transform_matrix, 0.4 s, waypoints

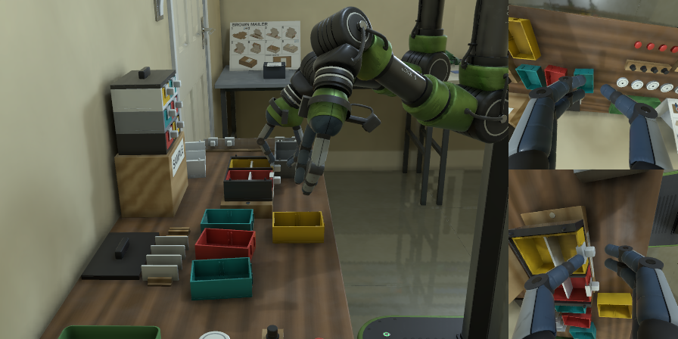R 459 -29 94, 11 0 -99, -99 1 -11, 29, tips 0 -22 143, 12 25 147, -12 24 146. L 408 425 216, 25 0 -97, -2 100 -1, 21, tips 0 19 145, 12 -19 147, -12 -19 147. Base. Camera 438 1246 542, 6 -93 -35, -100 -6 -3
right matrix: -0.014 -0.994 0.107 0.459 -1.000 0.014 -0.002 -0.029 0.001 -0.107 -0.994 0.094; gripper: 0.029; thumb: 0.000 -0.022 0.143; index: 0.012 0.025 0.147; middle: -0.012 0.024 0.146
left matrix: -0.969 -0.021 0.247 0.408 -0.022 1.000 0.000 0.425 -0.247 -0.006 -0.969 0.216; gripper: 0.021; thumb: 0.000 0.019 0.145; index: 0.012 -0.019 0.147; middle: -0.012 -0.019 0.147
base: 0.000 0.000 0.000

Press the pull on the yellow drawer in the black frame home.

right matrix: -0.012 -0.997 0.075 0.457 -1.000 0.012 -0.005 -0.029 0.004 -0.075 -0.997 0.100; gripper: 0.024; thumb: 0.000 -0.018 0.144; index: 0.012 0.018 0.146; middle: -0.012 0.018 0.145
left matrix: -0.969 -0.021 0.245 0.409 -0.022 1.000 0.000 0.425 -0.245 -0.006 -0.969 0.216
